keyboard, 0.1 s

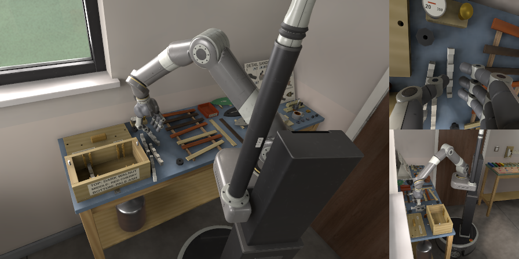R -134 796 961, 17 98 12, 80 -21 57, 19, tips 0 -22 176, 30 20 178, 0 20 178, -30 20 178. Base. Camera 866, 7 63 77, 99 -11 0

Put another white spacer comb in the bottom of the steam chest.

> d3 f8 s1 z8
